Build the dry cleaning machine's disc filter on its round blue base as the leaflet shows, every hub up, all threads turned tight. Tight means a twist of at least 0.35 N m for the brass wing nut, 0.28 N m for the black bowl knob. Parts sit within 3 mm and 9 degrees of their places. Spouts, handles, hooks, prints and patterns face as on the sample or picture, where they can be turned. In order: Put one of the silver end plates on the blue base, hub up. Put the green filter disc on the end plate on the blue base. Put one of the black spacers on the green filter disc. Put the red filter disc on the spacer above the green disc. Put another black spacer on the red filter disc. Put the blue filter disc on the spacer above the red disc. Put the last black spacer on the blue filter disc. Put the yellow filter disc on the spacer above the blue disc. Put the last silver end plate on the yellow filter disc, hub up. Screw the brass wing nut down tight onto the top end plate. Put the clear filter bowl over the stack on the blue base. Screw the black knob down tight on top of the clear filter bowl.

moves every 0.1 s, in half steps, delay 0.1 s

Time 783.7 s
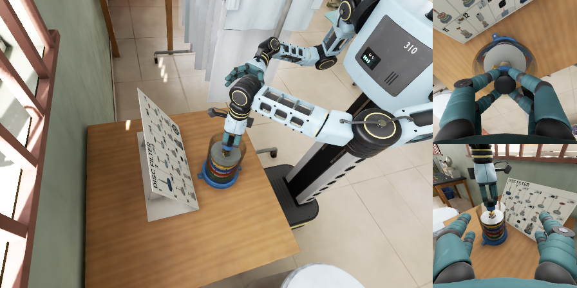C555 R546637414452529417413500550110t519437631i519563631m481563631r481437631e646634479 L536652363500600500529500596012t520513630i519485630m481488629r481512629e604589329

L503498497500632500500
L503498497500632500500e500500502
L503498497500630500500
L503498497500630500500
L503498497500626500500
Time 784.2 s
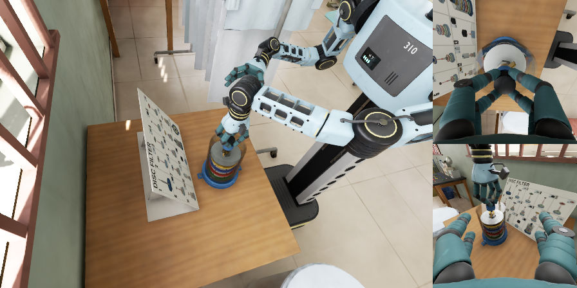C555 R546637414452529417413500550110t519437631i519563631m481563631r481437631e646634479 L535652363500600500595500530012t520513630i519485630m481488629r481512629e603588328

L503498497500606500500
L503498497500580500500
L505498497500548500500
hold
hold
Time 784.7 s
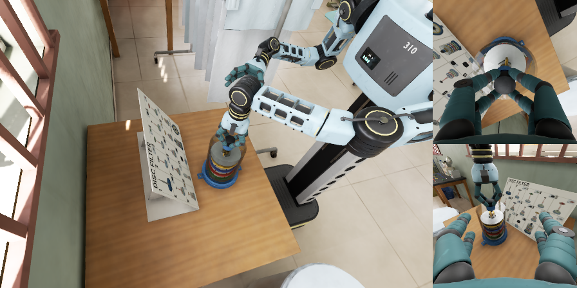C555 R546637414452529417414500550110t519437631i519563631m481563631r481437631e646634479 L535652363500600500594500466012t520513630i519485630m481488629r481512629e603587328

hold
hold
L505498497500496500500t499490496i500518492m500514493r500486494
L505498497500490500500t499500499i500506497m500503498r500497498
L505498497500470500500t499511501i500492501m500489502r500511502
L505498497500446500500t499514501i500487501m500485502r500516502
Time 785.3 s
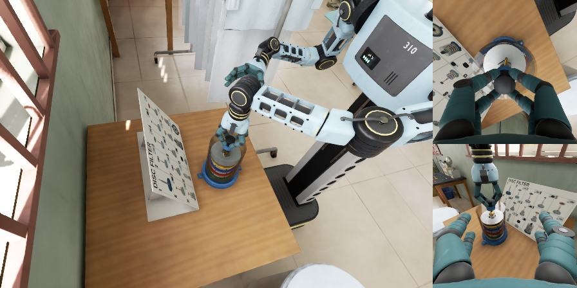C555 R546637414452529417413500550110t519437631i519563631m481563631r481437631e646634479 L535652363500600500595500468014t520515630i519484630m481487629r481513629e603587328

L502498499500414500500t499515501i500486501m500484501r500517502
L502498499500390500500t500508501m500489501r500511501
L502500500500374500500t500502500i500496500m500495500r500504500
L502500499500370500500m500499500
L504498499500368500500t500499500i500501500m500501500
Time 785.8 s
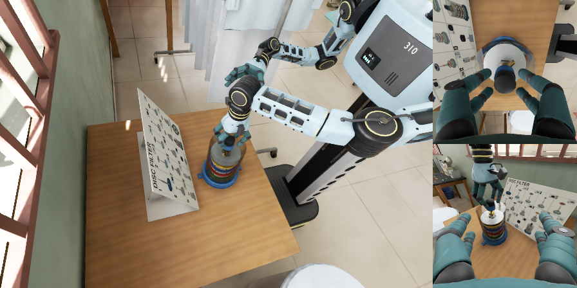C555 R546637414452529417413500550110t519437631i519563631m481563631r481437631e646634479 L535652363500600500593500537042t519529631i519471631m481471631r481529631e603587329

L504498499500368502500
L504498499500368502500e504514501
L502498499500368500500
L502500499500368500500
L502498499500368500500
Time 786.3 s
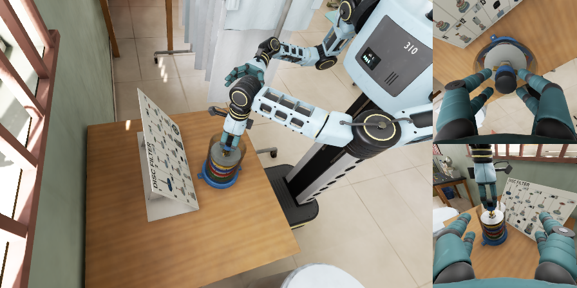C555 R546637414452529417413500550110t519437631i519563631m481563631r481437631e646634479 L535652363500600500521500598040t519528631i519471631m481472631r481528631e604589328

L504498499500368500500
L504498499500368500500
L504500499500368500500
L502500499500368500500
L502498499500368500500
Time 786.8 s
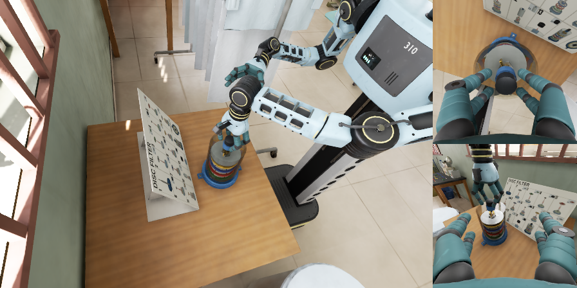C555 R546637414452529417413500550110t519437631i519563631m481563631r481437631e646634479 L536652363500600500430500571040t519528631i519472631m481472631r481528631e604591329

L502498499500368500500
L502498499500368500500
L504500499500368500500
L504500499500368498500
L504498499500368498500e501512511
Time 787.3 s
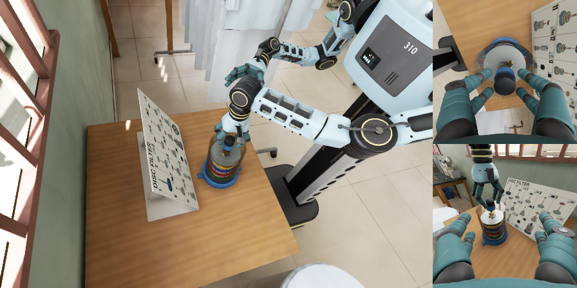C555 R546637414452529417413500550110t519437631i519563631m481563631r481437631e646634479 L535652363500600500402500481040t519528631i519472631m481472631r481528631e605592329

L502498499500368500500
L502498500498368500500
L504500501498368500500
L504498499500368500500
L502498499500368500500
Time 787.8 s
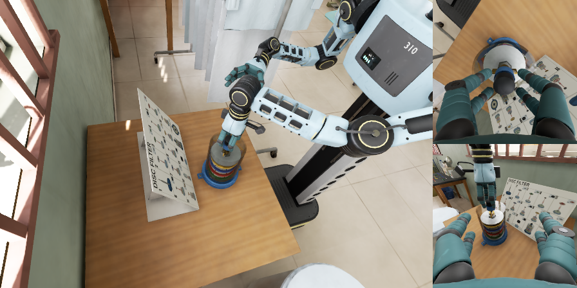C555 R546637414452529417413500550110t519437631i519563631m481563631r481437631e646634479 L535652363500600500461500408040t519528631i519472631m481472631r481528631e605594331

L503498497500370500500
L502500499500370500500
L504500499500374500500
L502498499500394500500
L504498499500420500500
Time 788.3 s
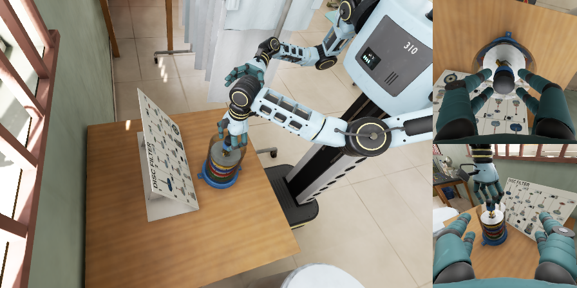C555 R546637414452529417413500550110t519437631i519563631m481563631r481437631e646634479 L535652363500600500553500415040t519528631i519472631m481472631r481528631e606596332

L502498499500452500500
hold
hold
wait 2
L504498499500502500500t500488500i500512500m500512500r500489500
L504500499500506500500
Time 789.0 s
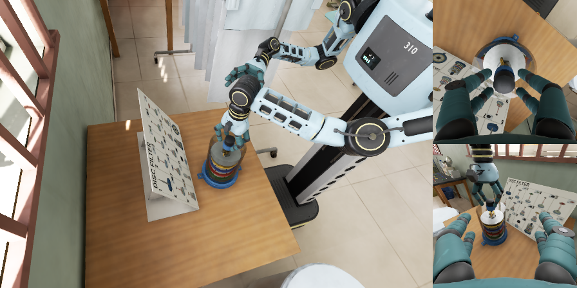C555 R546637414452529417413500550110t519437631i519563631m481563631r481437631e646634479 L535652363500600500575500434040t519528631i519472631m481472631r481528631e606597332

L504500499500508500500t500488500i500512500m500512500r500489500
L502500499500510502500i500505500m500505500r500496500
L502498499500508502500i500499500m500504500r500496500
L503498497500512500500t500494498i500509497m500508497r500493498
L505498497502530500500t500484493i500525489m500524489r500478490
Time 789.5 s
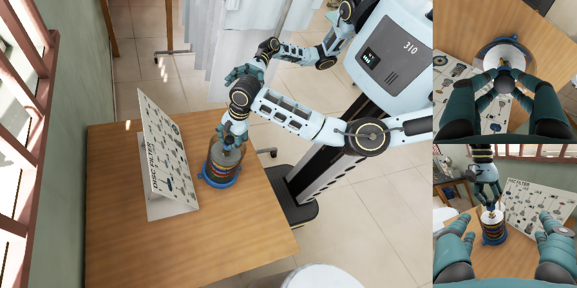C555 R546637414452529417413500550110t519437631i519563631m481563631r481437631e646634479 L535652363500600500571500430018t519516632i519481631m481483631r481517631e606597332

L504498499502552500500t500479490i500533483m500530483r500472485e500502502
L504498499500582500500t500485493i500525488m500522489r500481491
L504498499500606500500t499487495i500521491m500518492r500486494
L505496497500622500500t499489496i500519492m500516493r500487495
L505496497500628500500t498488495i500520491m500517492r500486494
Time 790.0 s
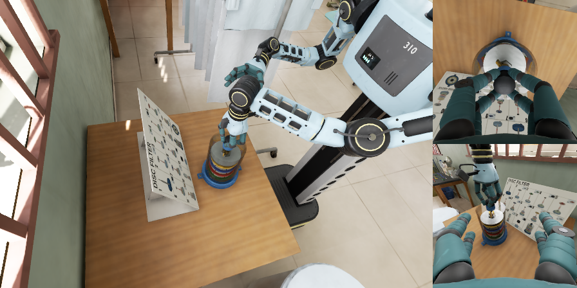C555 R546637414452529417413500550110t519437631i519563631m481563631r481437631e646634479 L535652363500600500535500406012t520513630i519485631m481488630r481511629e606597332

L505498497500630500500i500521491
L505498497500630502500t499488495i500520492m500517493r500486494
L505498497500630500500t499489495i500518492m500515493r500488494
L505498495500630500500t499490496i500517493m500514494r500489495
L505498495500630500500i500516493m500513494r500490496
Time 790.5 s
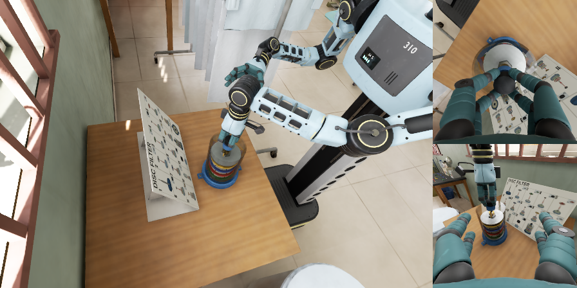C555 R546637414452529417414500550110t519437631i519563631m481563631r481437631e646634479 L535652364500600500443500418012t519513630i519485631m481487630r481511629e605594331

L505498495502630500500t499490496
L505498495500630500500
L505498495500630500500
L505498495500630500500
L503498495500630500500
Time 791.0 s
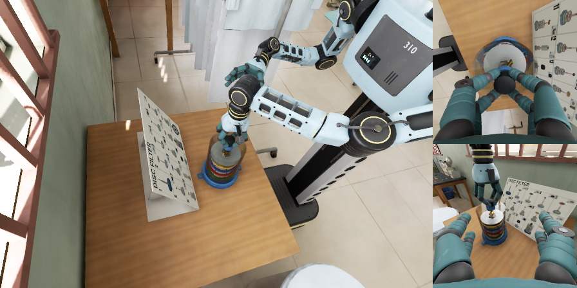C555 R546637414452529417414500550110t519437631i519563631m481563631r481437631e646634479 L535652364500600500400500500013t519514631i519485631m481487630r481512630e604592330

L503498495502630500500
L503498495502630500500t499489496i501517493m501514494r501488495
L503498495502630500500
L503498495500630502500e500500498
L503498495500630502500
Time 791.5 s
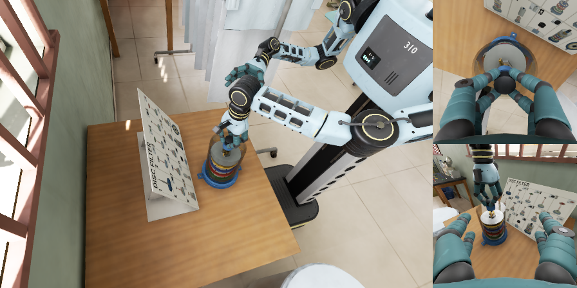C555 R546637414452529417413500550110t519437631i519563631m481563631r481437631e646634479 L536652364500600500443500582013t519514631i519485631m481487630r481512630e604590329

L503498495500630500500
L501498494500630500500i501516493m501513495r501489495
L501498494500630500500
L503498497500630500500t499490496i501516494m501512495r501489496
L503498497500628500500
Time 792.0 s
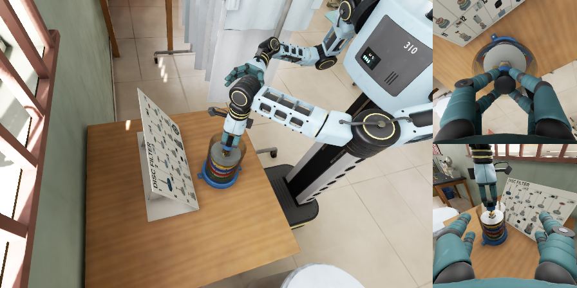C555 R546637414452529417413500550110t519437631i519563631m481563631r481437631e646634479 L536652363500600500536500593013t519514631i519485631m481488630r481512630e604589329

L503498497500626500500
L503498497502622500500i501515494m501511495r501490496
L503498497500608500500
L503498497500594500500i501514494m501510496r501491496
L503498497500582500500i501514494m501510496r501491496
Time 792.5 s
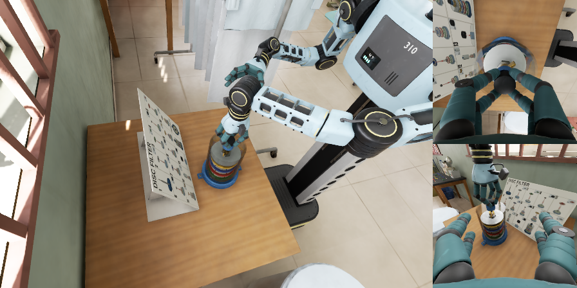C555 R546637414452529417413500550110t519437631i519563631m481563631r481437631e646634479 L535653363500600500596500529013t519514631i519485631m481488630r481512630e603588328

L503498497500578500500t499491496i501514494m501510496r501491496
L503498497500570500500i501514494m501510495r501491496
L503498497500560500500t499490496i501515494m501511495r501491496
L505498497500538500500t499489496i501517493m501513495r501489496
Lt499487495i501520491m501515493r501487494
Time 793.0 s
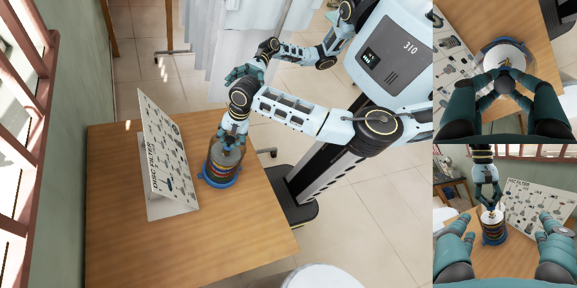C555 R546637414452529417414500550110t519437631i519563631m481563631r481437631e646634479 L535653363500600500596500473013t519514630i519484631m481487630r481512630e603587328

Li501520491m501516493r501486494
Li501520491m501515493r501487494
Lt499489496i501519492m501515494r501488495
Li501518492m501514494r501489495
Lt499494498i501509497m501507497r501494498
L502498499500496500500t500499500i500501500m500500499r500499500
L502498499500482500500t500502500i500498500m500498500r500502500
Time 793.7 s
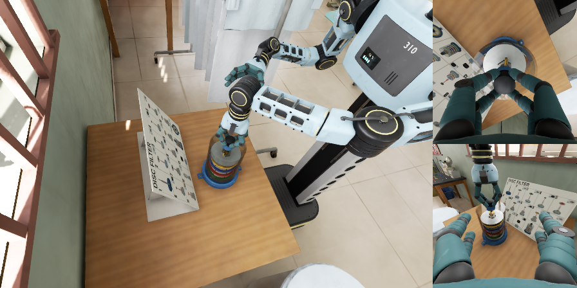C555 R546637414452529417413500550110t519437631i519563631m481563631r481437631e646634479 L535653363500600500594500465013t519514631i519484631m481487630r481512630e603587328

L502498499500458500500t500504500i500496500m500496500r500504500
L502500499500430500500t500511499i500490499m500489500r500511500
L502500499500402500500t499514500i500486500m500485500r500517501
L504500499500382500500t499513500i500490500m500488500r500517501
L504498499500372500500t499505500i500496500m500494500r500508501e503512503
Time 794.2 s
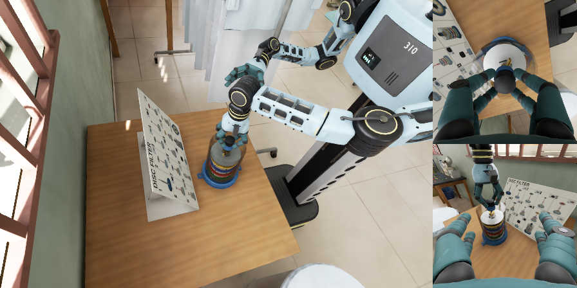C555 R546637414452529417413500550110t519437631i519563631m481563631r481437631e646634479 L535653363500600500600500492027t519521631i519478631m481480631r481518630e603587329

L504498499500368502500m500499500r500502500
L504498499500368502500t500498500i500501500r500499500
L503498497500368500500
L502498499500368500500
L502498499500368500500
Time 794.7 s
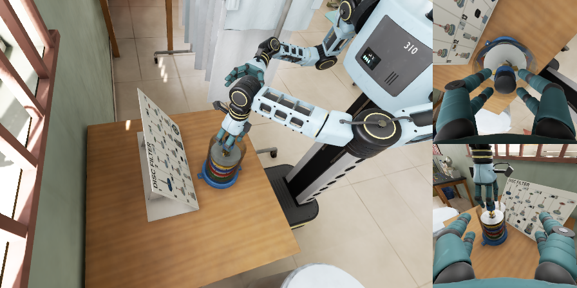C555 R546637414452529417413500550110t519437631i519563631m481563631r481437631e646634479 L536653363500600500557500582041t518528631i519471631m481472631r481529631e604589329

L504498499500368500500
L504500499500368500500
L502500499500368500500
L502498499500368500500
L504498499498368500500
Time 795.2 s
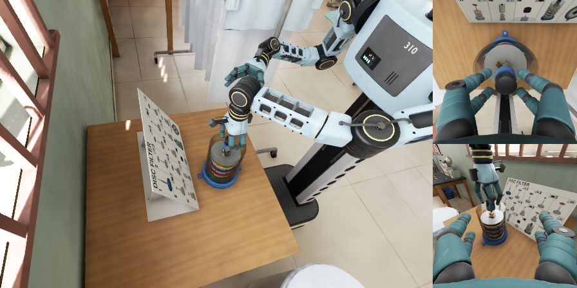C555 R546637414452529417413500550110t519437631i519563631m481563631r481437631e646634479 L535653363500600500463500593040t518528631i519471631m481472631r481529631e604590329

L504498499498368500500
L502500499500368500500
L502498499500368500500e502514509
L502498499500368500500
L504498499500368500500
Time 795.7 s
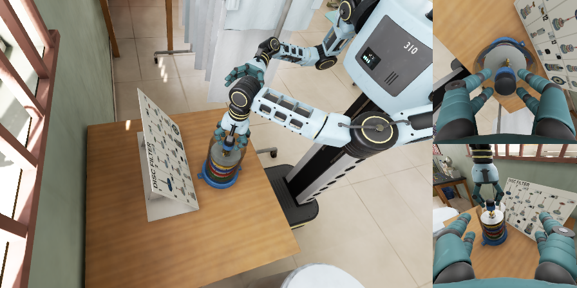C555 R546637414452529417413500550110t519437631i519563631m481563631r481437631e646634479 L535653363500600500402500520040t518528631i519471631m481472631r481529631e604591329

L504500499500368500500
L502500499500368500500
L504500499500368500500
L504498499500368500500
L504498501500370500500
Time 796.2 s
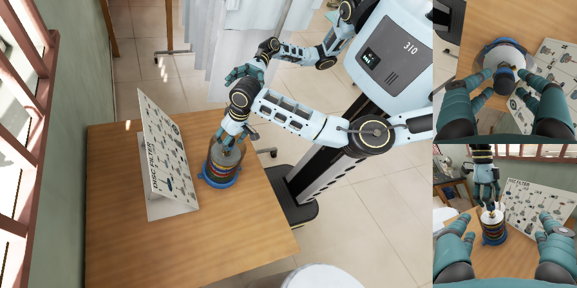C555 R546637414452529417413500550110t519437631i519563631m481563631r481437631e646634479 L535653363500600500422500437040t518528631i519471631m481472631r481529631e605594330

L502498499500370500500
L502498499500368500500
L502498499500368500500
L502498499500370500500
L502500499500384500500
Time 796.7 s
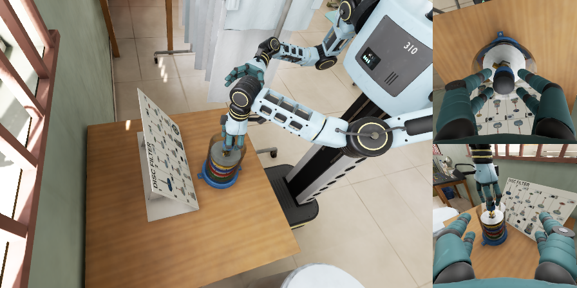C555 R546637414452529417413500550110t519437631i519563631m481563631r481437631e646634479 L535652363500600500519500402040t518528631i519471631m481472631r481529631e605596331

L504500499500406500500
L504500499500436500500
L504498499500466500500
L502498499500486500500
hold
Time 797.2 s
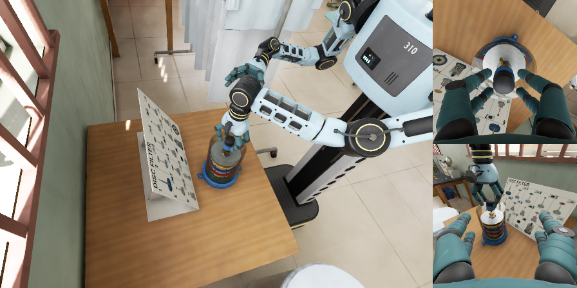C555 R546637414452529417413500550110t519437631i519563631m481563631r481437631e646634479 L536653363500600500573500431040t518528631i519471631m481472631r481529631e606597332

hold
hold
L504498499502504500500t500489500i500512500m500511500r500488500
L504498499502506500500
L502498499500508500500t500488500i500512500m500512500r500488500
L502498499500508500500t500497499i500506498m500506498r500494498
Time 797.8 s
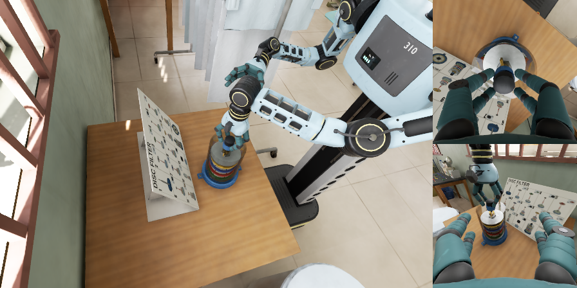C555 R546637414452529417413500550110t519437631i519563631m481563631r481437631e646634479 L536652363500600500574500433026t518520631i519478631m481478631r481522631e606597332

L502498499500508500500t500488495i500520491m500519492r500481492
L504500499500512500500t500481490i500532482m500530483r500471483
L505498497500532500500t500481491i500531483m500528485r500473485
L505496497500556500500m500525486
L505496497500586500500t499481490i500532481m500528483r500473484e500496502
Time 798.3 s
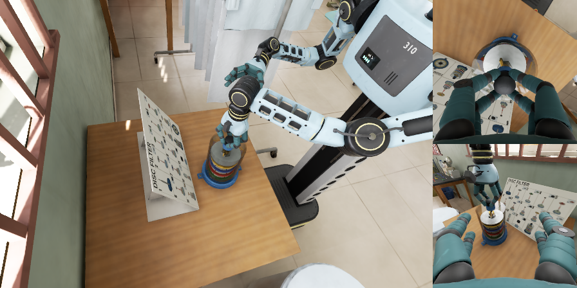C555 R546637414452529417414500550110t519437631i519563631m481563631r481437631e646634479 L535653363500600500567500426012t519513629i519485629m481488629r481511628e606597332

L505496497500610502500t499478488i500535477m500531480r500470480
L505496497500626502500t499476486i500539473m500534476r500467477
L505496497500634500500
L505496497500636500500
L507496498500636500500i500538473
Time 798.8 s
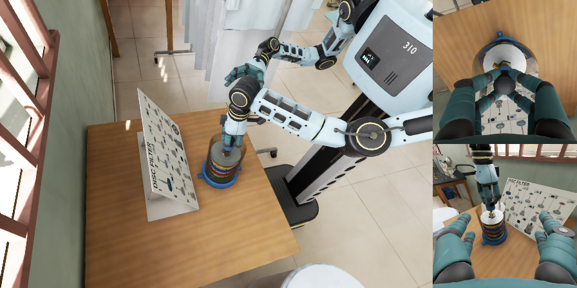C555 R546637414452529417414500550110t519437631i519563631m481563631r481437631e646634479 L535653363500600500495500400010t519512628i519486629m481489628r481510628e605596331

L507496496500634502500
L505496495500634500500
L505496495500634500500
L505496495500636500500
L506496493500636502500
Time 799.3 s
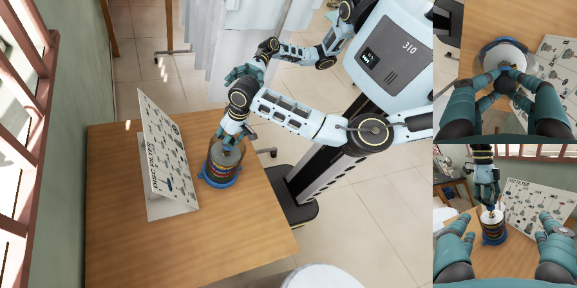C555 R546637414452529417414500550110t519437631i519563631m481563631r481437631e646634479 L535653364501600500413501450010t519513628i519486629m481490628r481510628e605593330

L506496493500636502500
L504496493500634502500
L504496493502634500500
L504496493502632500500
L504496493502628500500
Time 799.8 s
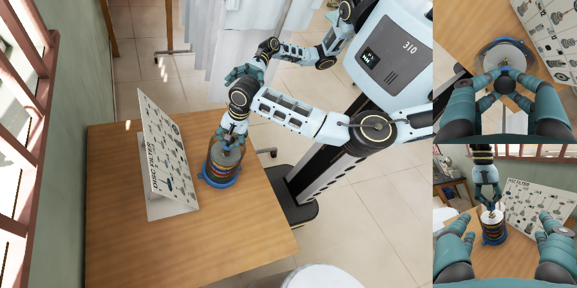C555 R546637414452529417414500550110t519437631i519563631m481563631r481437631e646634479 L535653364500600500411501546010t519513628i519486629m481490628r481510628e604591329

L502496492500616502500
L501496494500600502500
L501496494500588500500m501531478r501467476e501500504
L501496494500582500500
L501496494500574500500
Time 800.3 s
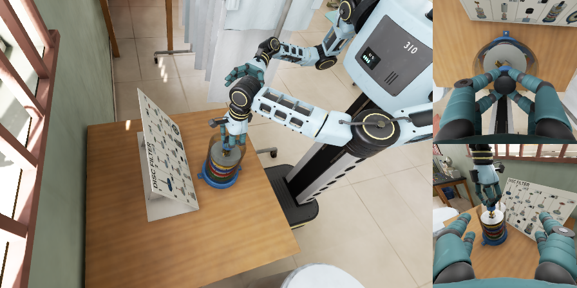C555 R546637414452529417413500550110t519437631i519563631m481563631r481437631e646634479 L536653364500600500473500596010t520513628i519486629m481491628r481510628e604590329

L501496494500564500500
L501496494502544500500
hold
Lt497478488i501538472m501528480r501467476
hold
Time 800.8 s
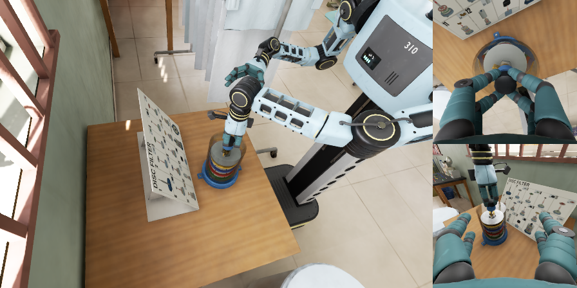C555 R546637414452529417413500550110t519437631i519563631m481563631r481437631e646634479 L536653363500600500513500599010t521512628i519486629m481493627r481510628e604590329

L500496498i501538473m501526481r501468476
hold
L500496498500506500500i501537473m501526481r501468476
L500496498500514500500i501537473m501526481r501468476
L500496498500524500500i501537473m502526481r501468476
L500496498500534500500i501537473m502526482r502468476
L500496498500536500500t496479489i502537474m502526482r502468477
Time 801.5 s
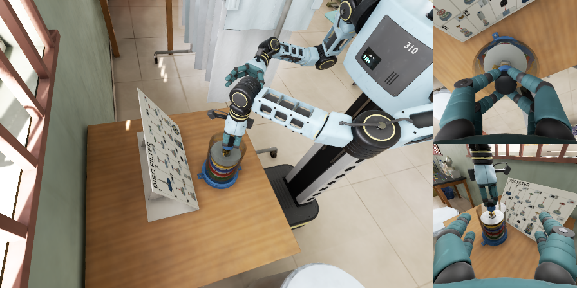C555 R546637414452529417413500550110t519437631i519563631m481563631r481437631e646634479 L536653363500600500519500598009t521512628i519486629m481493627r481510628e604590329

L500496498500532500500t496480490i502536475m502524484r502469478
L500496498500524500500i502536475m502524484r502469478
L500496498500516500500i502536475m502524484r502469478
Lt497481489i500535476m500527480r500470479
Li500534477m500526481r500471480
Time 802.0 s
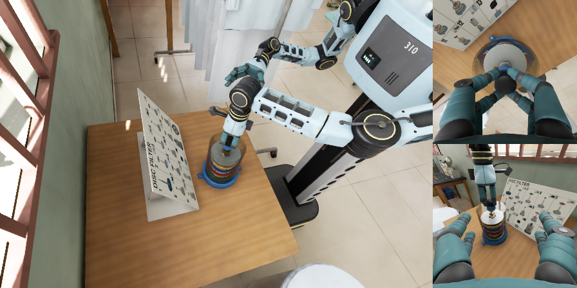C555 R546637414452529417413500550110t519437631i519563631m481563631r481437631e646634479 L536653363500600500536500593009t521511628i519486629m481493628r481510628e604589329

Lt497482490i500534478m500525482r500472481
Li500533479m500524483
Lt498483491i500532480r500473483
Lt498494497i500519491m500510494r500486493
L500490498t498519504i500488503m500479505r500517504
L500470500t498538504i500464502m500456504r500540503
L500448498500502502500t498542502i500459500m500451502r500544501
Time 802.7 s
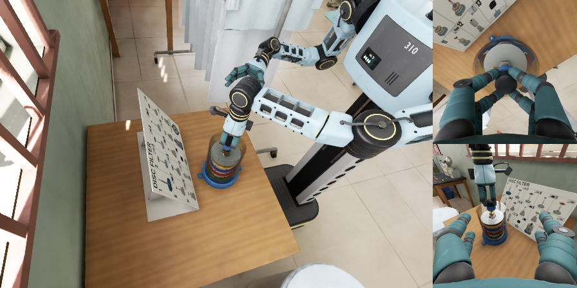C555 R546637414452529417413500550110t519437631i519563631m481563631r481437631e646634479 L536653363500600500537500593018t521517630i519483630m481489629r481516630e604589329

L503430495499496510500t498532499i500468499m500460499r500536499
L505420489501488519500t498512498i500485498m500483498r500516498
L504422484503480528500m500495499r500504499
L504430483506476533500i500499500m500501500r500499500
L503438482507474537500t500499500
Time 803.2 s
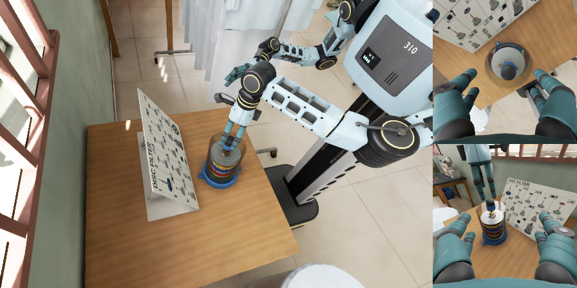C555 R546637414452529417413500550110t519437631i519563631m481563631r481437631e646634479 L535638362488599500530504595091t518554631i519447631m481446631r481554631e605585320

L503442482507474537500
L503442482507474537500
L503442482509474537500
L502442484509476537500
L502446484510476535500
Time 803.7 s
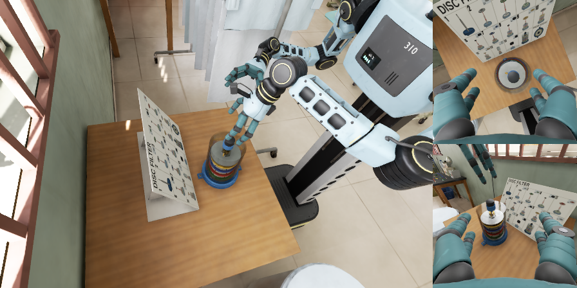C555 R546637414452529417413500550110t519437631i519563631m481563631r481437631e646634479 L534625358460592500510504599091t518553631i519446631m481446631r481553631e611583306

L502454486509480531500e519506474
L501466490506486524500
L501480494505492514500
hold
L502496500
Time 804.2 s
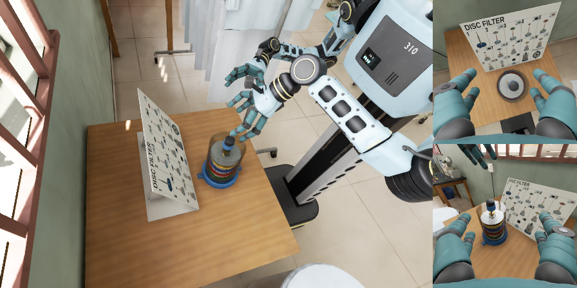C555 R546637414452529417413500550110t519437631i519563631m481563631r481437631e646634479 L534617355444583499498500600091t518553631i519446631m481446631r481553631e616583300

L502498500
hold
hold
hold
hold
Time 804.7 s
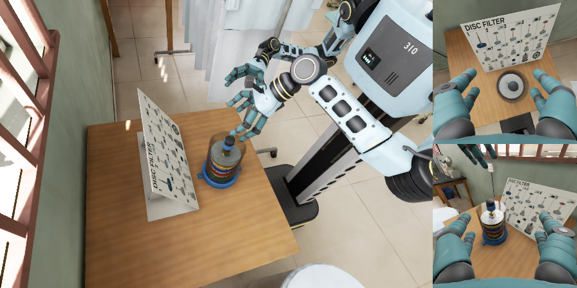C555 R546637414452529417413500550110t519437631i519563631m481563631r481437631e646634479 L534617355444583499497500600091t518553631i519446631m481446631r481553631e616583300

hold
hold
hold
hold
hold
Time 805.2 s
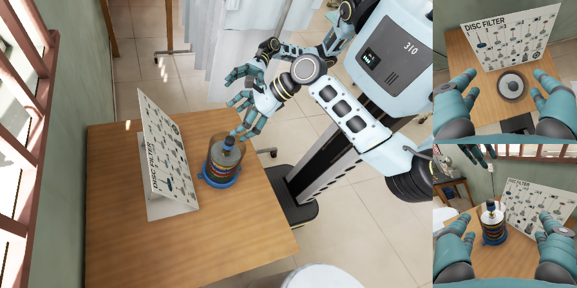C555 R546637414452529417413500550110t519437631i519563631m481563631r481437631e646634479 L534617355444583499497500600091t518553631i519446631m481446631r481553631e616583300

done
